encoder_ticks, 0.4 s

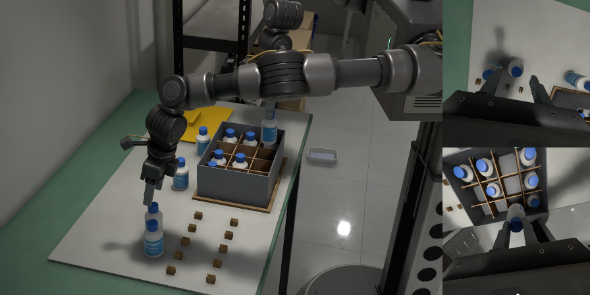R joints 109 -3 -106 108 -69 14 37, 417 13 1068, 0 0 -100, -29 -96 0, 26. L joints 95 15 -128 44 -54 25 -68, 733 285 986, 19 -6 -98, -29 -96 0, 60. Torso joints 825. Base. Camera 620 1438 1824, -4 -85 -52, -100 3 2
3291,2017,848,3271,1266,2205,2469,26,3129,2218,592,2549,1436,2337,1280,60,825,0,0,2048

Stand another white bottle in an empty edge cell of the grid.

3278,2017,838,3269,1270,2191,2466,17,3122,2211,589,2536,1439,2342,1278,49,825,0,0,2048
